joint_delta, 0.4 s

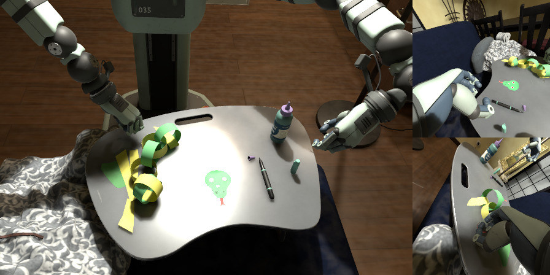R joints 128 28 29 126 5 8 -69, 413 -72 228, 1 0 -100, 47 88 0, 0, tips 15 35 90, 16 45 91, 6 37 58, -9 35 51. L joints 117 42 41 44 26 -78 -65, 581 334 394, -33 -48 -81, -82 57 -1, 16, tips 13 -19 91, 14 -59 91, 5 -36 63, -9 -34 56. Torso joints 481. Camera 1044 38 932, -65 9 -75, 6 100 7

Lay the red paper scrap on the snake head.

R511500502503504493508501t500502499i500498499m500500500r500500500 L500500500500500500500501t500500501i500500500m500500500r500500500
